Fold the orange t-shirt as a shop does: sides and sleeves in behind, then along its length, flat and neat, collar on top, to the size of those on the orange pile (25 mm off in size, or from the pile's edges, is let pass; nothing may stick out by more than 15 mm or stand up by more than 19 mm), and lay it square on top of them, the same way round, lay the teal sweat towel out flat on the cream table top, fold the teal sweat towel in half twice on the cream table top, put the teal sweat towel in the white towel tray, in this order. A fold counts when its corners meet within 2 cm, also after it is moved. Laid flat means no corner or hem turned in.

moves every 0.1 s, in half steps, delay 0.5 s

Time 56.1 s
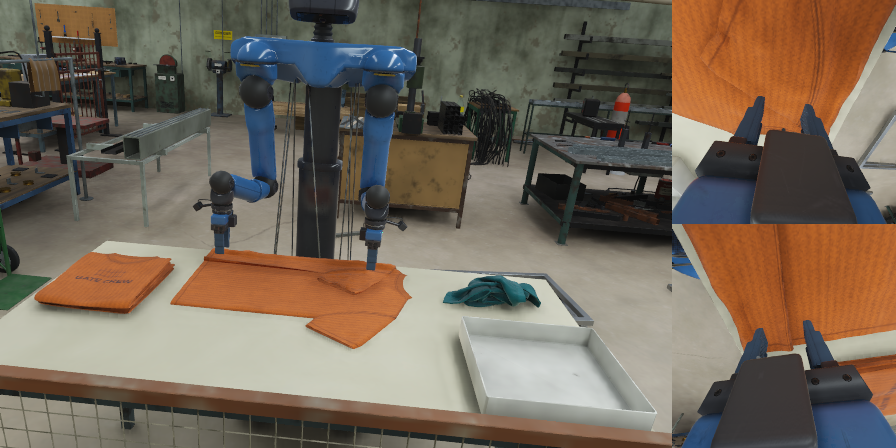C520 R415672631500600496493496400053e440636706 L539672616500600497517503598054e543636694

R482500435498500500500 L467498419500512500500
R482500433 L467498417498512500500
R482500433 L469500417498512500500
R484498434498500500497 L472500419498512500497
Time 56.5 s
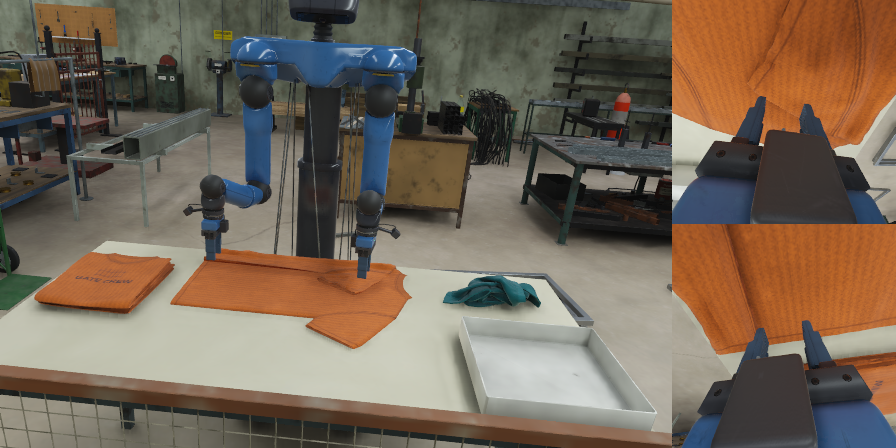C520 R411672620500600497493497400050e436637696 L532672601500600496524504597051e542637681

R484500436 L472500421498512500500
R486500436 L472500423498512500500
R486500438 L476498425498512500500
R486500442 L478498425498510500500
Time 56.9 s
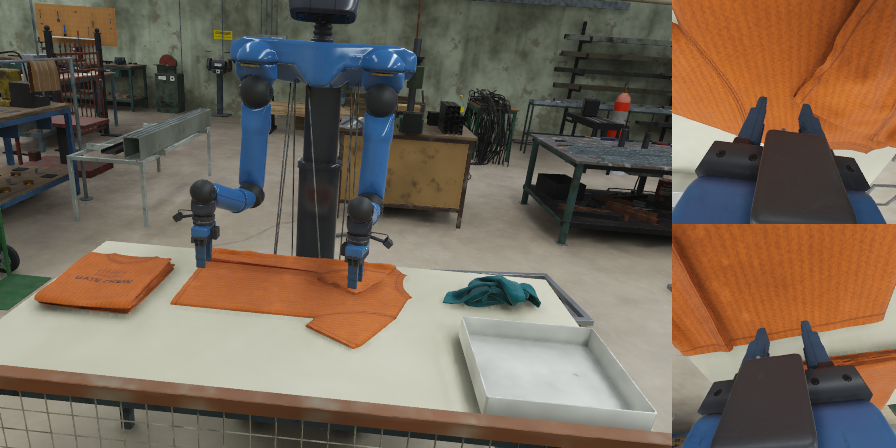C520 R406672603500600496493496400047e431636678 L524672581500600496534504594048e538634659

R488502444 L478500429498510500500
R490504448502500500497 L480502435500510500497
R493512452 L484506440502512500500
R495518456504500500500 L486512444502512500500
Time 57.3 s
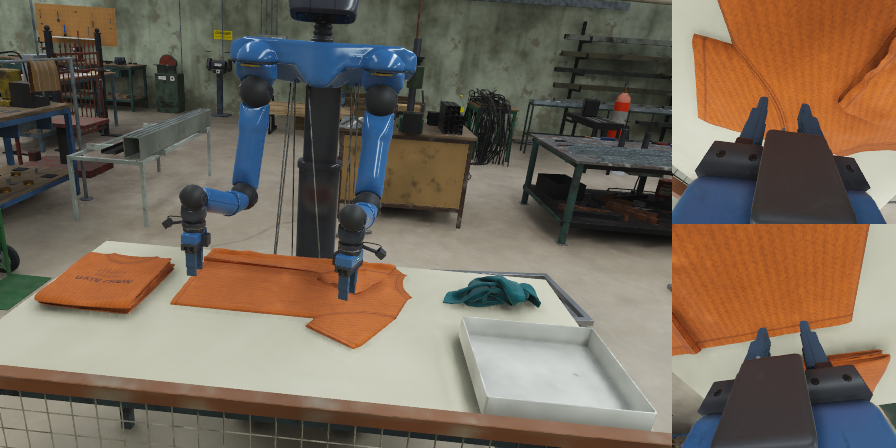C520 R403672589500600495493495400044e427633665 L518672563500600495543504590045e534627643

R495522460 L486522448504512500500
R495522464502500500500 L489528452504512500500
R495522470502500500500 L491526460502510500496
R495518474502500500500 L493522468502508500500
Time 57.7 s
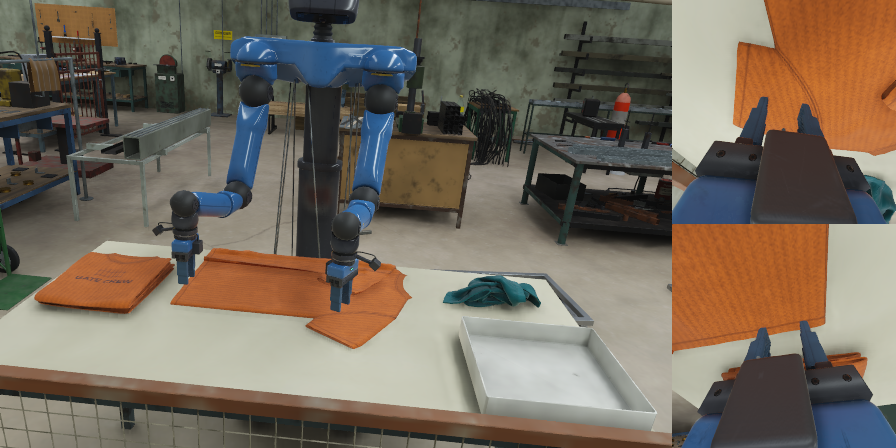C520 R401674577500600497493497400044e424629655 L514673548500600496550503586045e531618629

R498508486 L495512482
R500500496
hold
hold
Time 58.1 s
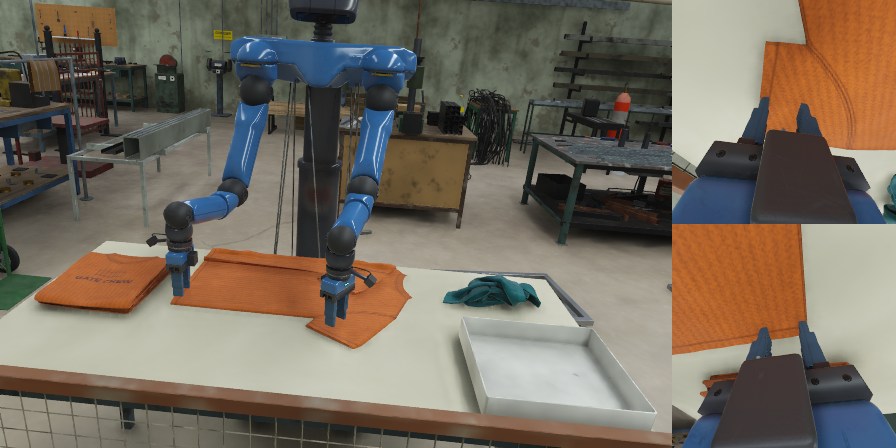C520 R400679570500600499493499400041e422625648 L511678539500600499557501582040e528608618

hold
hold
R500506500500500500497 L500506502
R500510500 L500510502
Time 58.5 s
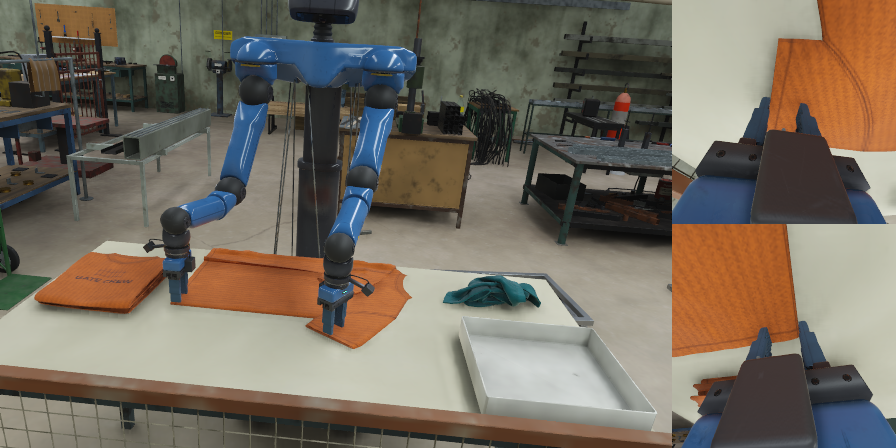C520 R399681567500600500493500400041e421623644 L511680535500600500559500581040e527598610

R502514500 L500514502
R502514500 L500514502
R502514500 L500512502
R502510500 L498510500
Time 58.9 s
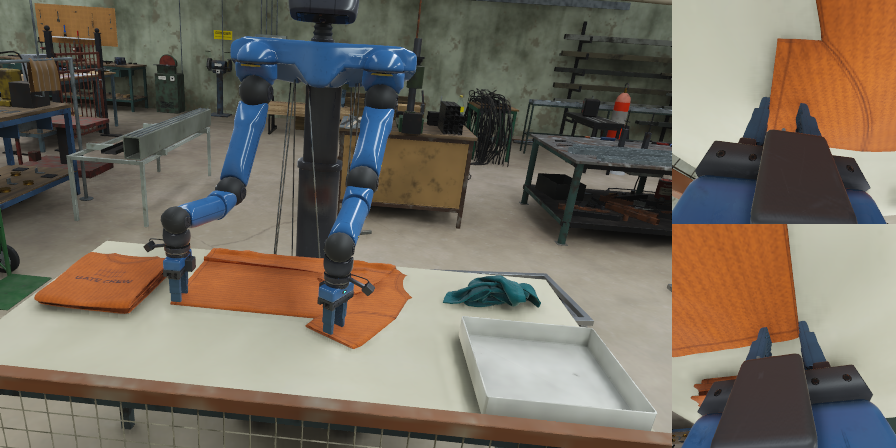C520 R399681567500600500493500400041e421623644 L511681535500600500559500581040e527599610

R502508502 L498506500500500500497
L500504502500500500496
L500504500502500500508
L500504500
